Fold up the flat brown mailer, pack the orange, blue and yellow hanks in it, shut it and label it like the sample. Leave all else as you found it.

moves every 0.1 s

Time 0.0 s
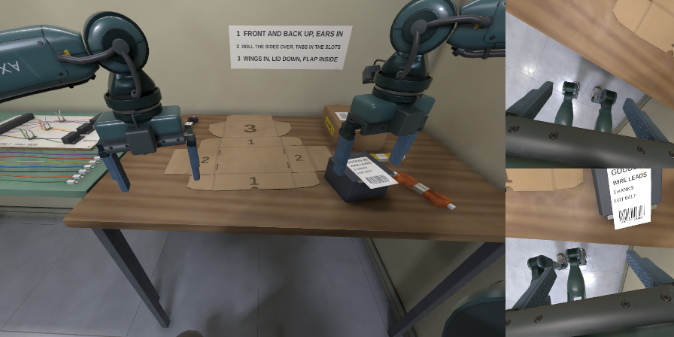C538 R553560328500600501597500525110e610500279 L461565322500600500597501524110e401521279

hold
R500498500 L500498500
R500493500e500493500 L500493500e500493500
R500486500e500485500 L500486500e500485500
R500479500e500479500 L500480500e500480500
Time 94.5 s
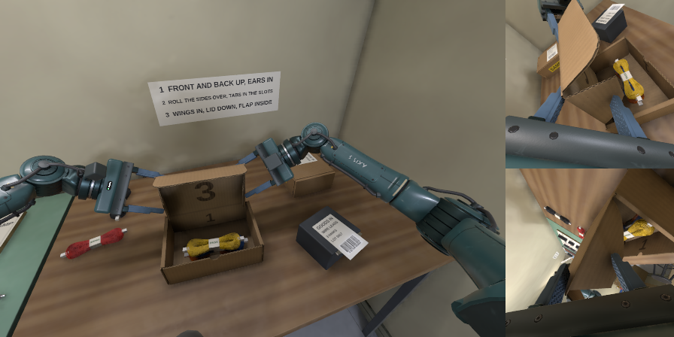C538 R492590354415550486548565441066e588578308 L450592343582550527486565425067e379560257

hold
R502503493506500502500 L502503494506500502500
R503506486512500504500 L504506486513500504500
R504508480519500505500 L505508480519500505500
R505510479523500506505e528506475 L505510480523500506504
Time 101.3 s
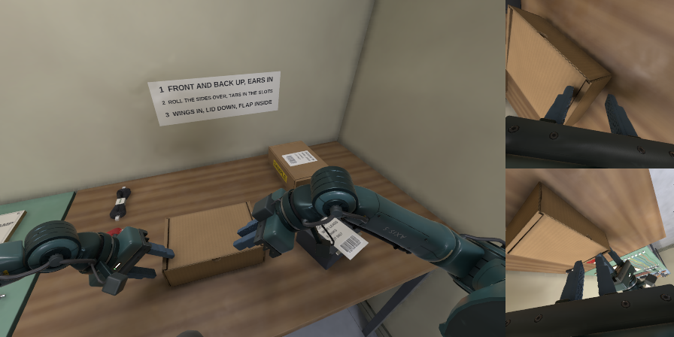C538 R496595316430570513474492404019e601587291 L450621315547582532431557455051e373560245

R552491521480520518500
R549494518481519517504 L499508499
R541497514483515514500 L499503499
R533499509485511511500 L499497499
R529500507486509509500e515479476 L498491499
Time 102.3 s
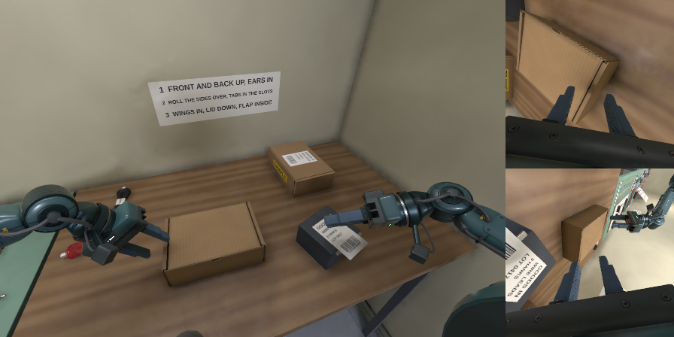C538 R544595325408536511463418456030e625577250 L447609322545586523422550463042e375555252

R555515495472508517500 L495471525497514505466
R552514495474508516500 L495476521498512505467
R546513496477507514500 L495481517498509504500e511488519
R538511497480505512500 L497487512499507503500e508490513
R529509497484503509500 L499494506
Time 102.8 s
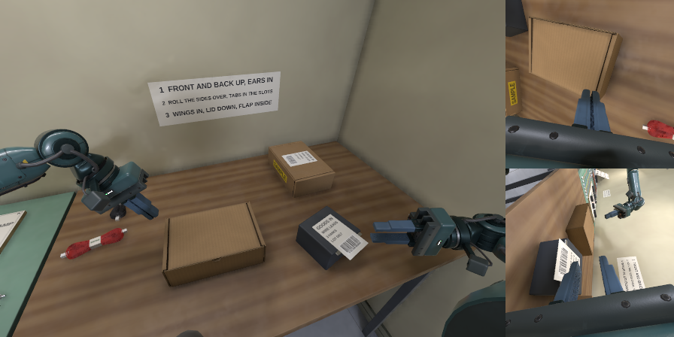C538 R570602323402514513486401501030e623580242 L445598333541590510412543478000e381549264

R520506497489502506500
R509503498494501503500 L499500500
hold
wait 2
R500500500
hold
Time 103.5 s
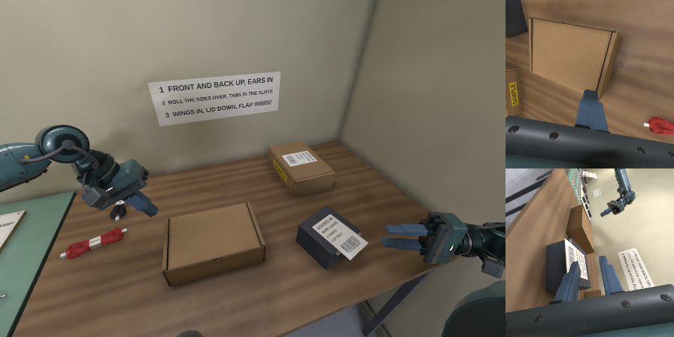C538 R575603323401510514491401511030e623580242 L445597333541591510412542479000e381548264

R501500499
hold
hold
hold
R495511499
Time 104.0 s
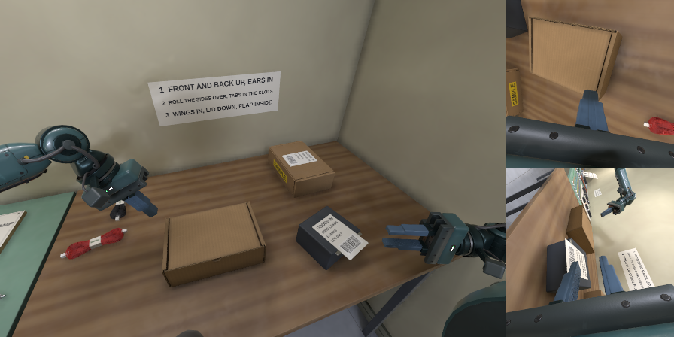C538 R576604322401510514491401511030e623580242 L445597333541591510412542479000e381548264

R488522499500501500494
R479527499
R472524501500501500494
R471515502
R476507504500500500480
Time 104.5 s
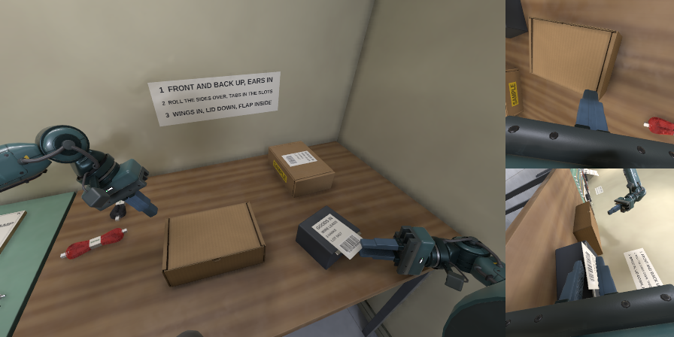C538 R563614323402510515492401511016e619586243 L445597333541591510412542479000e381548264

R485502502500500500500
hold
hold
hold
hold
R501499500
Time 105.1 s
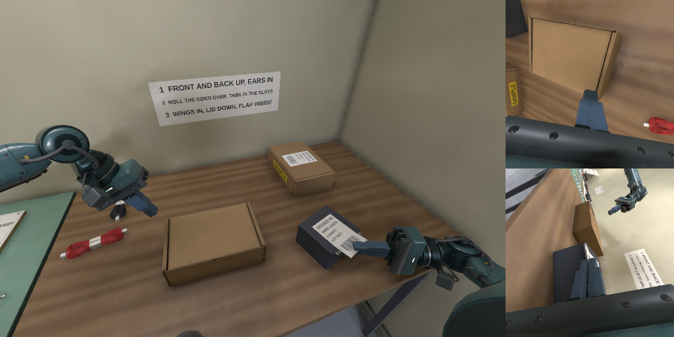C538 R561615323402510515492401511000e619587243 L445597333541591510412542479000e381548264

R502491500
R502480500
R501469500
R497462500
R482461502500502500500
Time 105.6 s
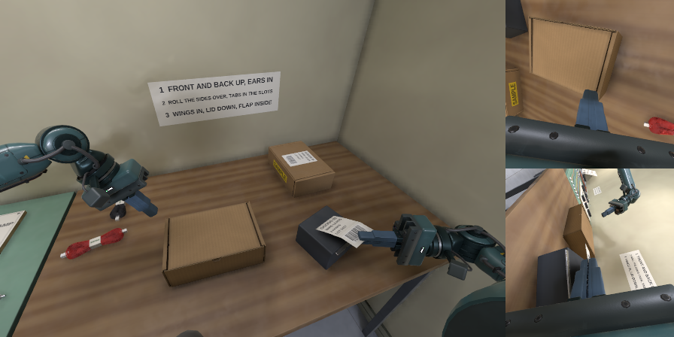C538 R561603323402510515492401512000e622582241 L445597333541591510412542479000e381548264

R466465505500505500500
R452479506500506500500
R444492507500507500500 L502500501
R440499507500507500500 L509502504499499501500
R440501506501508500500 L518505508499499503500
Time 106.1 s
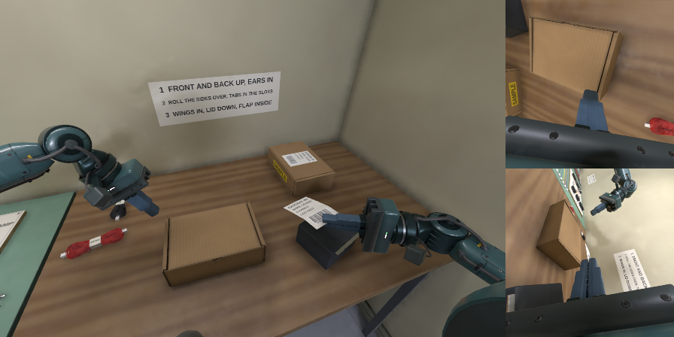C538 R536593326404510525493401512000e622582245 L446597334541591510412542478000e382548266

R440504505501508500500 L525506511499499504500
R443505504500507500500 L527506512499498505500
R455505502500506499500 L520505509
R468505500500504499500 L512503505500499502500
R474505499500503499500 L507501503
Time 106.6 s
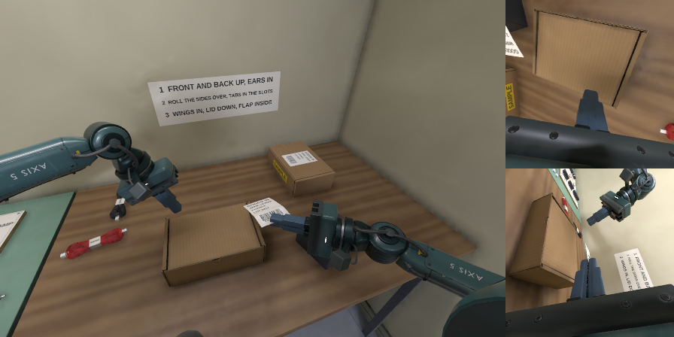C538 R510594328407510536495401513000e619584261 L457600338535593509410536476000e390548274

R475505500500503500500 L507501503500500501500
R476504500500503500500 L506502503499500501500
R479503500500503500500 L503501502
R482503500500503499500
R482504499500503499500
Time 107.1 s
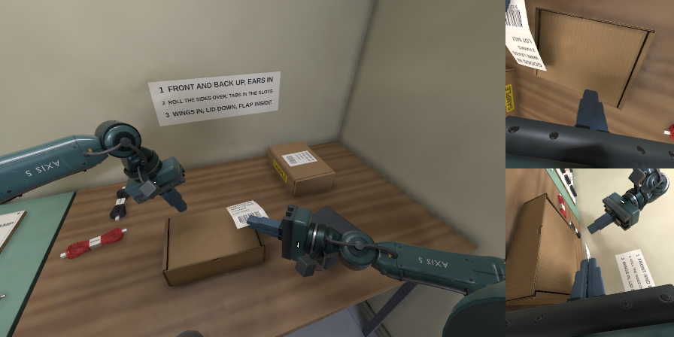C538 R497596328409509541496401513000e617577279 L459601339533594509409534475000e393548277

R481505499
R480505499500502500500
R476504499500503500500
R469505498500504499500
R466506498500504499500
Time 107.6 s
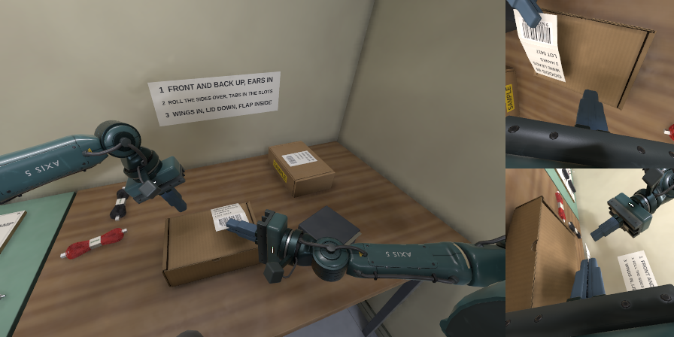C538 R485598328412509546496401513000e607580291 L459601339533594509409534475000e393548277

R471505498500503500500
R481503499500502500500
R492501499
R498500500
hold
hold
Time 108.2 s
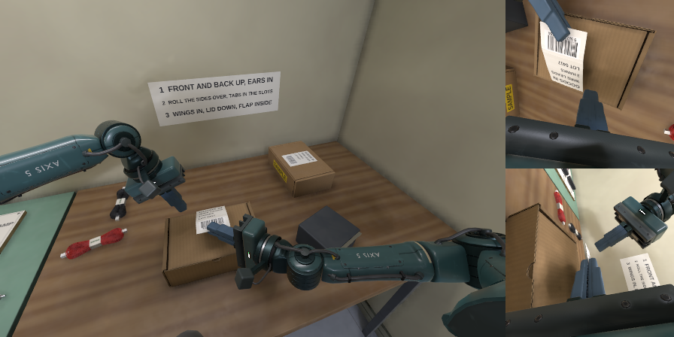C538 R476600327413510549496401513000e598585296 L459601339533594509409534475000e393548277

R499508500 L509504503500500502500
R498517499 L520508506499500504500
R499522496500501500500 L530512508499500505500
R500522494 L533515510499500506500
R501519493 L529521508499500505500
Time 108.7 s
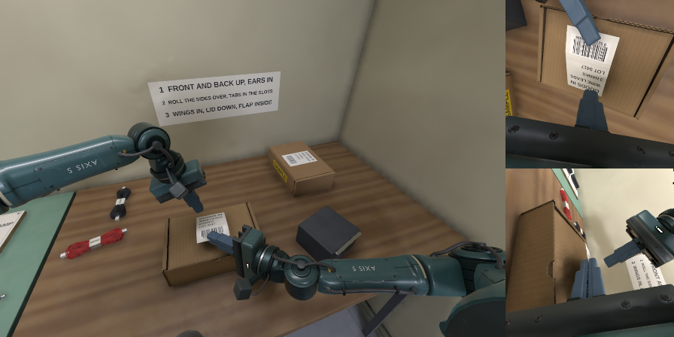C538 R476608326414510550496401513000e597591291 L470605343527596507407528475000e403549284

R502514495 L522524506499500504500
R501508497 L512524503
Re500499502 L504520501
L500516500
R500499500500500500512 L500511500
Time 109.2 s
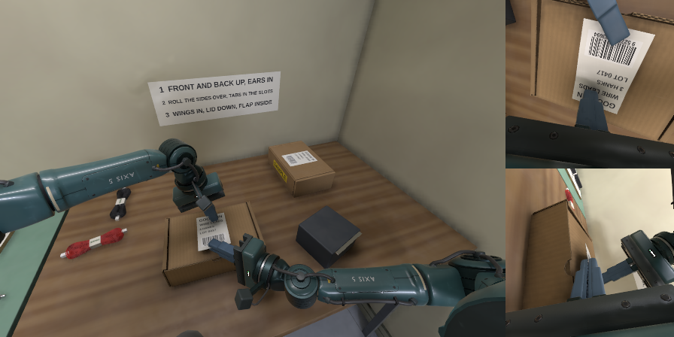C538 R476612324414510550496401513000e597592290 L476616344524597506406524475000e411553288

L500507500
R500498501
hold
R501500501
R506500497
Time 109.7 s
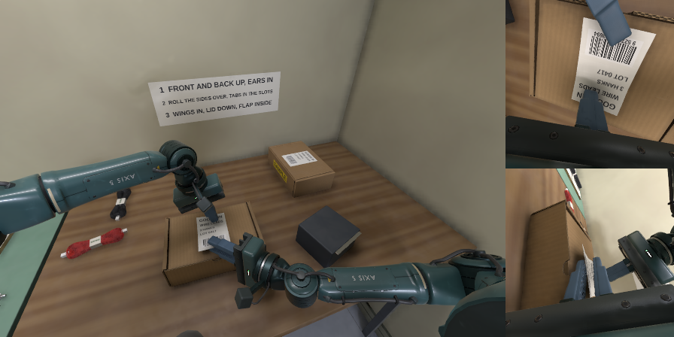C538 R476611325414510550497401513012e597592290 L476616344524597507406524475000e411553288

R512499494 L500505499
R520497490 L501498495
R525496487500500500516 L503492490
R527491491 L505493482
R526487498500500500530 L506499477e491496496
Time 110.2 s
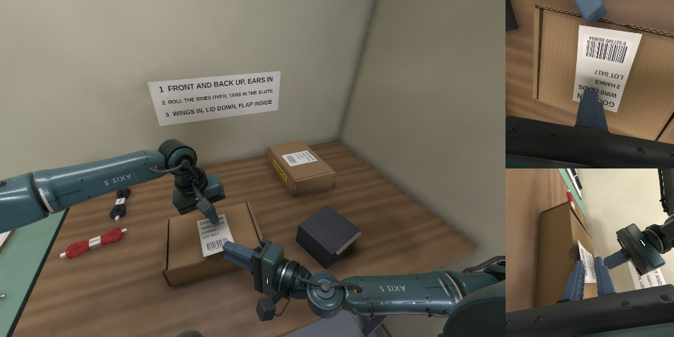C538 R487609320414510550496401513022e607587284 L477614340523597507406524475000e408552287

R524486502 L505508482e494499497
R521487502500500500519 L502512492
R517490502 L500509498
R513492502 L500505498
L501499495
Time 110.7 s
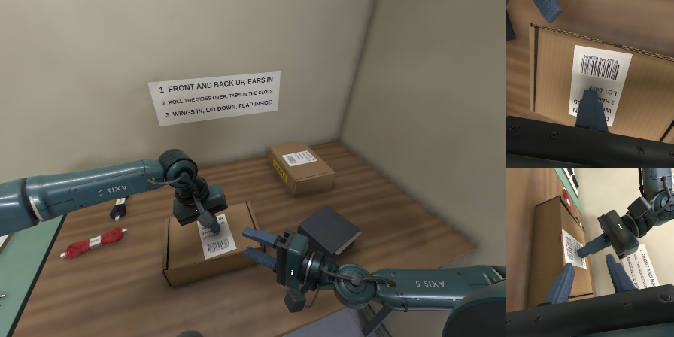C538 R497603320414510550496401513050e616577280 L478616336524597507406525475000e407552286

R502499501 L503493489
L506493481
L507499477
L505508482
L502512491
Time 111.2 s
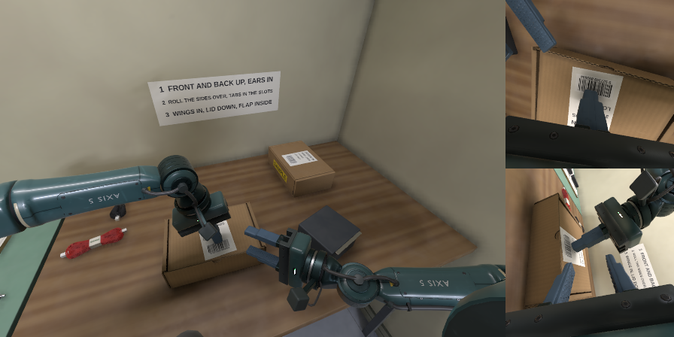C538 R498602320414510550496401513050e616577280 L481616327523597507406524475000e404551285

L501509497
L501505499
L501497499
L498488498499500500540
L484481496500500498540
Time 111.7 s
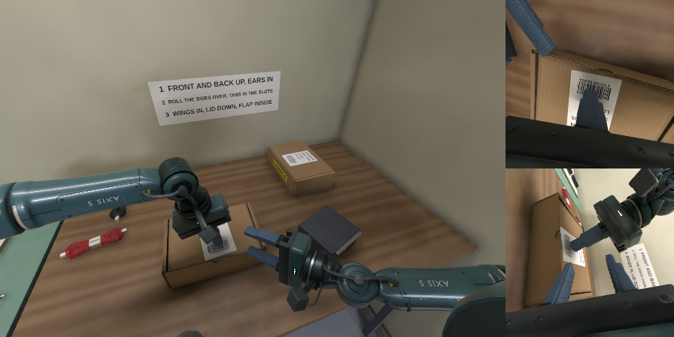C538 R498602320414510550496401513050e616577279 L481615326523597507406524475000e404551284

L467479492501500496540
L454478489501500494540
L448476488502500493540
L446474488502500493533
L448475487501500494500
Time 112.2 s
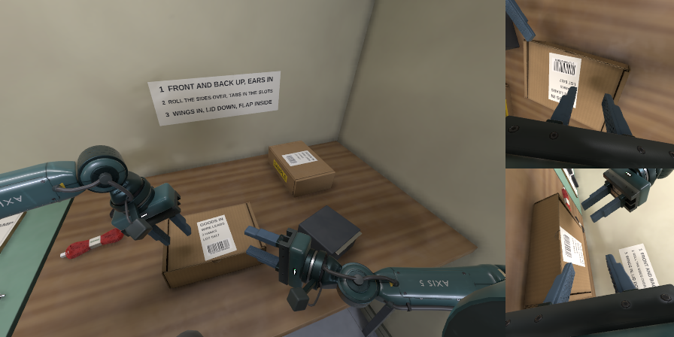C538 R498602320414510550496401513050e616577280 L458602321533594510409535475045e383547266

L453478488501500495500
L460482490501500495500e480493465
L469486493501500496500
L478490495
L488495497500500499500
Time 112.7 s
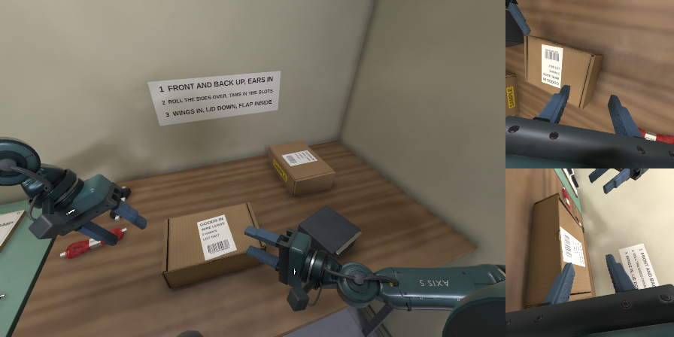C538 R498602320414510550496401513050e617577280 L438593316540591511412542476060e372545249

hold
hold
hold
hold
R509491503
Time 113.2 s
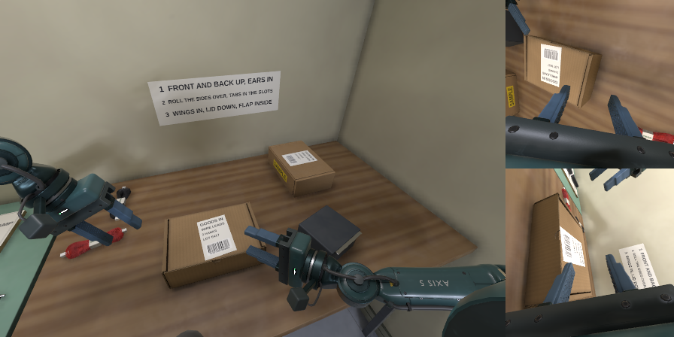C538 R498602320414510550496401513050e616577280 L437593316541591511413542476060e372545248

R519481506
R526474507
R527471508
R524475507
R518481506
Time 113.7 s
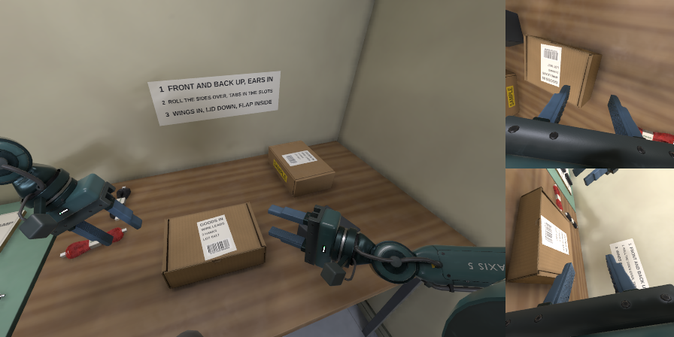C538 R511589324414510549496401513050e625560274 L437593316541591511413542476060e372545248

R509489503
hold
hold
hold
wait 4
R501500500
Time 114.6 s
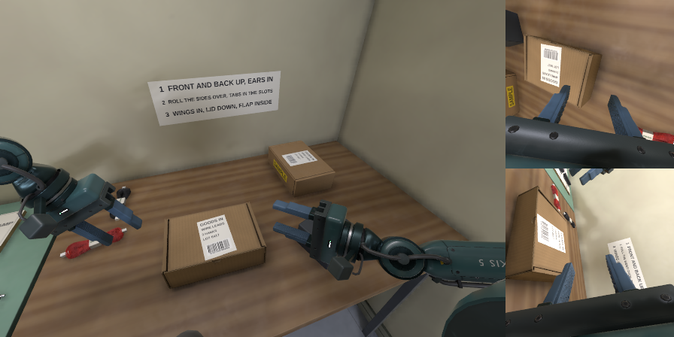C538 R512587324414510549496401513050e626556273 L437593316541591511413542476060e372545248

hold
hold
hold
hold
hold
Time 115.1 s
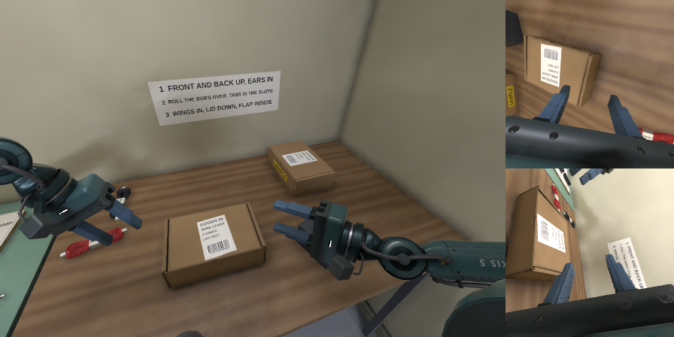C538 R512587324414510549496401513050e626556273 L437593316541591511413542476060e372545248

hold
hold
hold
hold
hold
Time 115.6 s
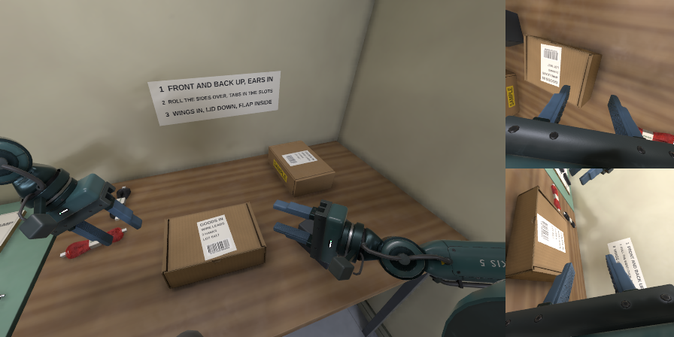C538 R512587324414510549496401513050e626556273 L437593316541591511413542476060e372545248

done
